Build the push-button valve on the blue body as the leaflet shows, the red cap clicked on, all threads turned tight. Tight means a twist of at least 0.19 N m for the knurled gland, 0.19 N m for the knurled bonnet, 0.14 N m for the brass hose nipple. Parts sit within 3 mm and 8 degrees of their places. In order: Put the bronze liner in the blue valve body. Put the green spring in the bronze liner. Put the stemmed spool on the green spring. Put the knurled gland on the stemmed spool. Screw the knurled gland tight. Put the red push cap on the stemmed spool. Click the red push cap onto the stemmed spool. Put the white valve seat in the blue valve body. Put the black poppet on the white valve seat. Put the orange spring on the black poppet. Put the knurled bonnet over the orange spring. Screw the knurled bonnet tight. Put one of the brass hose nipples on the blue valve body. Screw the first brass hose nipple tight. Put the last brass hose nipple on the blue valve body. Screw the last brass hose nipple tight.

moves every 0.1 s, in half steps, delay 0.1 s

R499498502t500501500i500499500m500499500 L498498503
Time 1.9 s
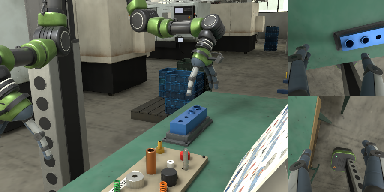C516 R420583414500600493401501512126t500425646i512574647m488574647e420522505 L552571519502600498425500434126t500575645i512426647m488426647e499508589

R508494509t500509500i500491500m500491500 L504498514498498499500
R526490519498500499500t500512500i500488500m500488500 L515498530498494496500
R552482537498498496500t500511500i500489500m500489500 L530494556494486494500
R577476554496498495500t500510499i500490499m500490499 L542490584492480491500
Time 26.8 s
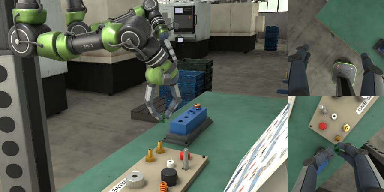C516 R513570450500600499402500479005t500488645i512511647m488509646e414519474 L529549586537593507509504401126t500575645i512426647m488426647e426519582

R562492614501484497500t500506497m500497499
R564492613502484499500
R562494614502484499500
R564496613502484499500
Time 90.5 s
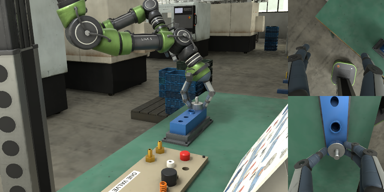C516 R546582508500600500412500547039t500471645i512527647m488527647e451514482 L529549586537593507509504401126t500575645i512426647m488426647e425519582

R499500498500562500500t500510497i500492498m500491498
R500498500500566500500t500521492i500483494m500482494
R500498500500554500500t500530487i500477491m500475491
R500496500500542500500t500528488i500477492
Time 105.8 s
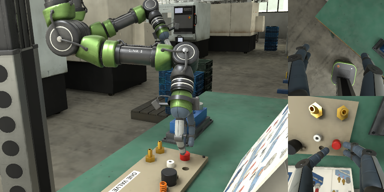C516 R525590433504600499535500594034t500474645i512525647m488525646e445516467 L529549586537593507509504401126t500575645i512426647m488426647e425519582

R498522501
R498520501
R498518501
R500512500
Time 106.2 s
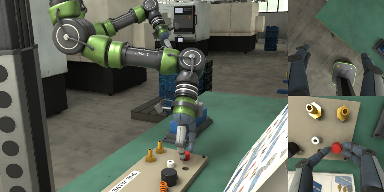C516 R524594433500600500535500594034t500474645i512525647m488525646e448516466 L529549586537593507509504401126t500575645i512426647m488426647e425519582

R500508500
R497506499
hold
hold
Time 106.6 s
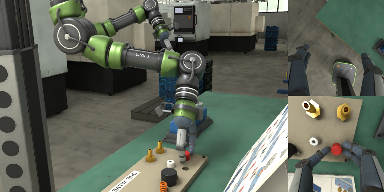C516 R524595433500600500535500594034t500474645i512525647m488525646e449516466 L529549586537593507509504401126t500575645i512426647m488426647e425519582

hold
Rt500503500i500496500m500497500
Ri500495500m500496500
Rt500503500i500495500
Rt500504501i500495500m500496501
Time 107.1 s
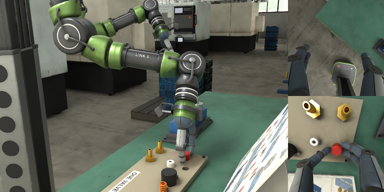C516 R524595433500600500535500594029t500476645i512522647m488523646e449516466 L529549586537593507509504401126t500575645i512426647m488426647e425519582

Ri500495500m500496501
Rt500504500i500495500m500496500
Rt500505500i500495500m500494500
Rt500501500i500500499m500494500
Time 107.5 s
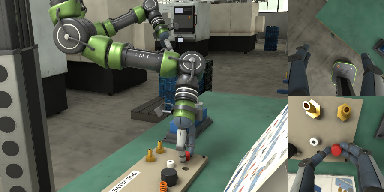C516 R524595433500600500535500594022t500479646i512518647m488519647e449516466 L529549586537593507509504401126t500575645i512426647m488426647e425519582

Rt500502499i500498499m500499499
Rt500505498i500496498m500497498
R498496501500498500500t500506498
R499482503t500505499i500496499
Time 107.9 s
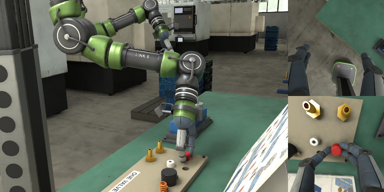C516 R524595433500600500535500594021t500480645i512518646m488518647e449516466 L529549586537593507509504401126t500575645i512426647m488426647e425519582

R500460506500496500500
R505432520500492500500i500496499
R508412535500488500500t500505498
R514406561500484500500
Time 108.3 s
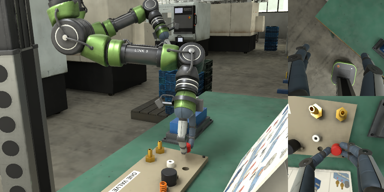C516 R525586436501600500531500595021t500480646i512518646m488518646e446516467 L529549586537593507509504401126t500575645i512426647m488426647e425519582

R520410582500484500500i500495499m500496499
R526422601501484502500t500506498m500495499
R529436610501484502500i500494498
R531450616501484502500
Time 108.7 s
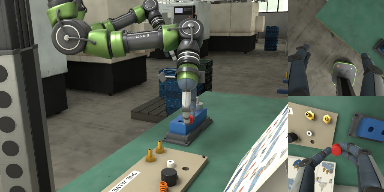C516 R530571452500600500522500598020t500481645i512518647m488518647e447516471 L529549586537593507509504401126t500575645i512426647m488426647e425519582

R533460620502482499500m500495498
R531468622502482499500
R532474624502482499500
R532482624500484500500
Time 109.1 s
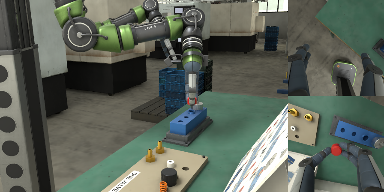C516 R536565473500600500511500599020t500480645i512517646m488518646e452514476 L529549586537593507509504401126t500575645i512426647m488426647e425519582

R533488626500484500500
R534496624502484499500
R529502617502484499500
R525508597502486499500
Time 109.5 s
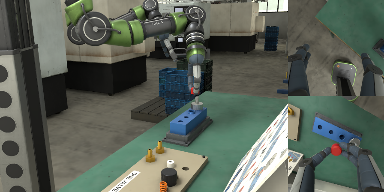C516 R542564495500600500501500600020t500480645i512517646m488518646e460511484 L529549586537593507509504401126t500575645i512426647m488426647e425519582

R518510576502490499500
R512512553502494499500
R508512535502496499500
R504514518500496500500
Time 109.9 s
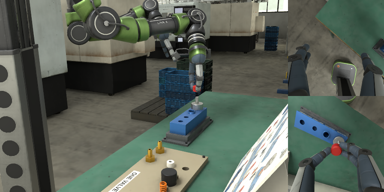C516 R545567507500600500496500600020t500480645i512517646m488518646e465508489 L529549586537593507509504401126t500575645i512426647m488426647e425519582

R501514508
R498512501
R497508499
R497504499502500499500
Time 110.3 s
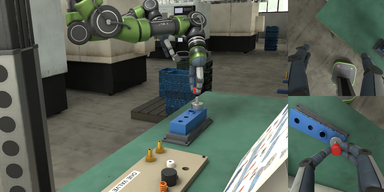C516 R545569508500600500495500600020t500480645i512517646m488518646e466507490 L529549586537593507509504401126t500575645i512426647m488426647e425519582

hold
hold
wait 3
R497498497
hold
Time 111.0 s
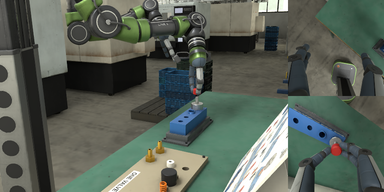C516 R545569508500600500495500600020t500480645i512517646m488518646e465507490 L529549586537593507509504401126t500575645i512426647m488426647e425519582

hold
hold
hold
R499502498499500503500
R501506497498502505500
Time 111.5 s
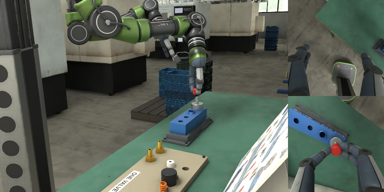C516 R545569508500600500495500600020t500480645i512517646m488518646e465507490 L529549586537593507509504401126t500575645i512426647m488426647e425519582

R501510497498502505500
R501512497
R499512498499500503500
R497512499
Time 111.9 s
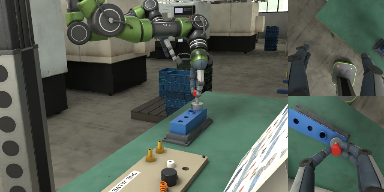C516 R546572508497600499496501600020t500480645i512517646m488518646e468506491 L529549586537593507509504401126t500575645i512426647m488426647e425519582

R497512499
R497512499
hold
hold
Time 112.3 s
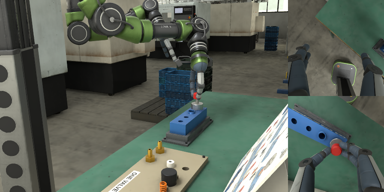C516 R546574508497600499495501600020t500480645i512517646m488518646e468505491 L529549586537593507509504401126t500575645i512426647m488426647e425519582

hold
Rt500505499i500496499m500497499
Rt500502500i500499500m500499500
Rt500499500i500501500m500501500
Rt500498500i500502500m500502500
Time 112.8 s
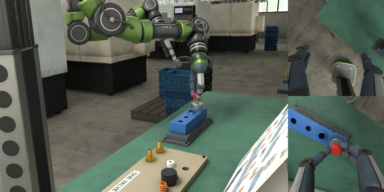C516 R546574508497600499495501600021t500480646i512518647m488519647e468505491 L529549586537593507509504401126t500575645i512426647m488426647e425519582

Rt500497500i500503500m500503500
Rt500497500i500504500m500504500
Ri500504500
hold
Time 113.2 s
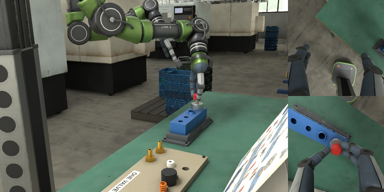C516 R546574508497600499495501600027t500477646i512521647m488522647e468505491 L529549586537593507509504401126t500575645i512426647m488426647e425519582

Rt500499500i500502500
hold
R497498499
R497488499
R497476499
R497468499501500496500
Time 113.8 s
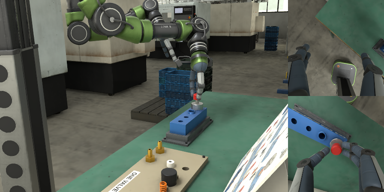C516 R546572508497600499496501600031t500476646i512523647m488523647e468506491 L529549586537593507509504401126t500575645i512426647m488426647e425519582

R497466499502500493500
R497476499
hold
hold
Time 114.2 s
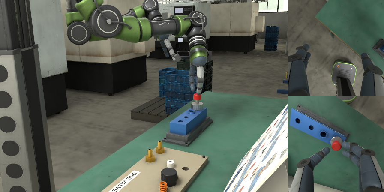C516 R546568508500600499496501600031t500476646i512523647m488523647e466507490 L529549586537593507509504401126t500575645i512426647m488426647e425519582

hold
Rt500505500i500495500m500496500
Rm500495500
Rt500505500i500495500m500495500
Rt500505500i500494500m500495500
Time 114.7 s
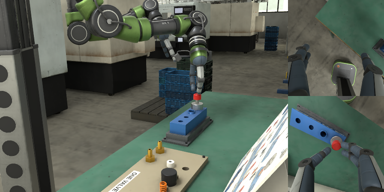C516 R546568508500600499496501600023t500479646i512520647m488520647e466507490 L529549586537593507509504401126t500575645i512426647m488426647e425519582

Rt500505500i500495500m500495500
Rt500505500i500494500m500495500
Rt500505500i500494500m500495500
Rt500505500i500494500m500495500
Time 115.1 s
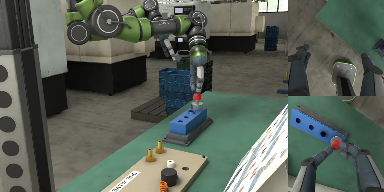C516 R546568508500600499496501600012t500485646i512514647m488515647e466507490 L529549586537593507509504401126t500575645i512426647m488426647e425519582

Rt500505500i500494500m500495500
Rt500505500i500494500m500495500
Rt500505500i500494500m500495500
Rt500505500m500495500
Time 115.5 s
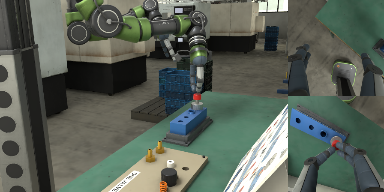C516 R546568508500600499496501600000t500491646i512507647m488508647e466507490 L529549586537593507509504401126t500575645i512426647m488426647e425519582

Rt500504498i500496498m500497498
R497504499t500513493i500489495m500490495
R497508499t500521488i500483491m500484492
Rt500524486i500481490m500481491
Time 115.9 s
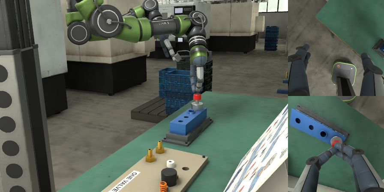C516 R546569508500600499495501600000t500497643i512502646m488503645e466507490 L529549586537593507509504401126t500575645i512426647m488426647e425519582

Rt500516491i500486493m500487494
Rt500508495i500492496m500493497
Rt500501499i500498499m500498499
Rt500497501i500501500m500502501
R499500496
R499504498
R497510499
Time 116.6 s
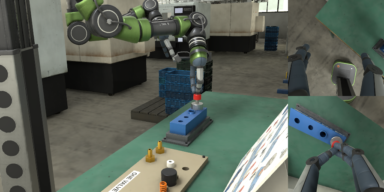C516 R546569507500600499496501600000t500496644i512503646m488504646e466507490 L529549586537593507509504401126t500575645i512426647m488426647e425519582

R497514499
R497518499
R497522497t500510495i500493497m500493497
R497526497t500520488i500485492m500485492
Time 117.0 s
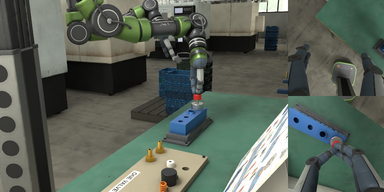C516 R546570508500600499496501600000t500495644i512503645m488504645e467506490 L529549586537593507509504401126t500575645i512426647m488426647e425519582

R497526497t500525483i500480489m500481489
R496526495t500523485
R496528493m500483491
R497528492m500483492
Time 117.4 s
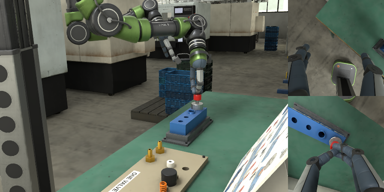C516 R546571508500600499496501600000t500500641i512500643m488501643e467506491 L529549587537593507509504401126t500575645i512426647m488426647e426519582

R497530491t500521487
hold
hold
R497518491t500520488i500483492m500484492
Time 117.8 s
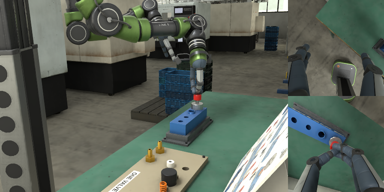C516 R546571508500600500496500600000t500501641i512500643m488501643e467506491 L528548586537593507509504401126t500575645i512426647m488426647e426519582

R496504489t500511493i500492496m500492496
R495490487t500492501i500508501m500508501
R495478487t500479504i500519503m500518503
R495478491t500479504i500519503m500518503
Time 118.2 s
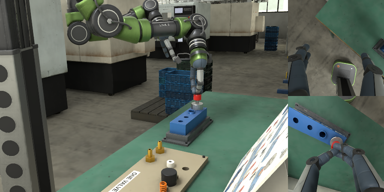C516 R546570507499600499496501600000t500495642i512505644m488506644e466507490 L530549586537593507509504401126t500575645i512426647m488426647e426519582

R492482496t500483504
hold
hold
hold
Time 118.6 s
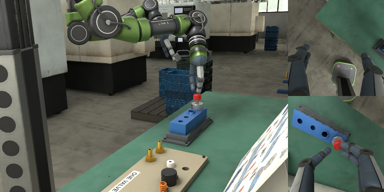C516 R545567507500600499496501600024t500478645i512520647m488520647e466507489 L529548586537593507509504401126t500575645i512426647m488426647e425519582

hold
hold
R499500498
R499500498
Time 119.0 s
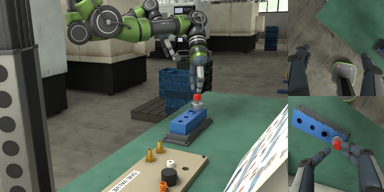C516 R546568507500600499496501600025t500478646i512520647m488520647e466507490 L529549586537593507509504401126t500575645i512426647m488426647e425519582

hold
hold
hold
R491504480499500498500
R479510458498500494500
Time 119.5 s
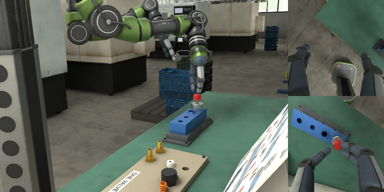C516 R546568507500600499496501600025t500478646i512520647m488520647e466507489 L529549586537593507509504401126t500575645i512426647m488426647e425519582

R465518428497498491500
R455524406495498487500
R447528387493498486500
R443530382491500486500
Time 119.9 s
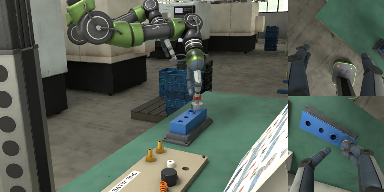C516 R540571494505600497495503600025t500478646i512520647m488520647e453514481 L529549586537593507509504401126t500575645i512426647m488426647e425519582

R442530380491500486500
R445532382491500486500
R445532382490498484500
R445532382492498484500
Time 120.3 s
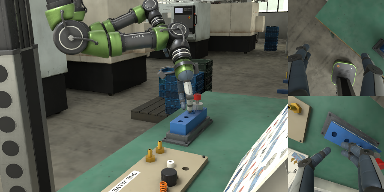C516 R531577473514599493495508600025t500478646i512520647m488520647e436518474 L529549586537593507509504401126t500575645i512426647m488426647e425519582

R442530380492498484500
R442530380490500484500
R443530382490500484500
R445532382490500484500
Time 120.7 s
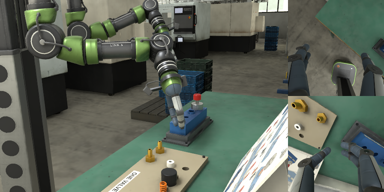C516 R521582451523597488495513599025t500478646i512520647m488520647e420519471 L529549586537593507509504401126t500575645i512426647m488426647e425519582

R446530385491498486500
R448530393491498486500
R458524413492500490500
R470518436495500491500
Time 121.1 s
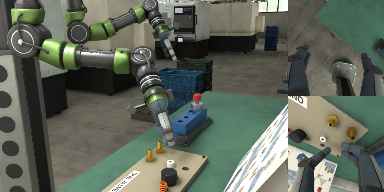C516 R513588432531594484495518598025t500478646i512520647m488520647e411518473 L529549586537593507509504401126t500575645i512426647m488426647e426519582

R483508463496500495500
hold
hold
hold
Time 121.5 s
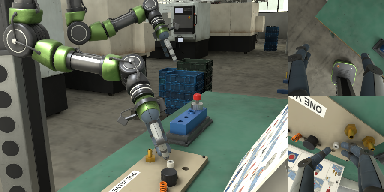C516 R510589425534592483496520598025t500478646i512520647m488520647e410518475 L529549586537593507509504401126t500575645i512426647m488426647e426519582

hold
hold
hold
R496498501
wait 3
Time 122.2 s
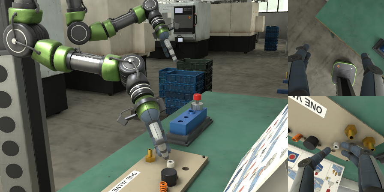C516 R509589425534592482496520598025t500478646i512520647m488520647e410518475 L529549586537593507509504401126t500575645i512426647m488426647e426519582

R501500497502500506500
R507502496506500513500
R514502491512498523500
R518502492517498530500
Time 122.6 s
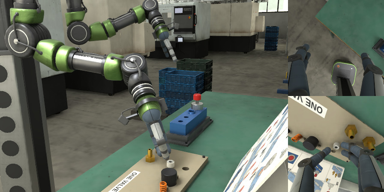C516 R510590425528595485495517598025t500478646i512520647m488520647e414519474 L529549586537593507509504401126t500575645i512426647m488426647e426519582

R520504491519496536500
R518506492519496536500
R512506492515496531500
R507508496513498525500
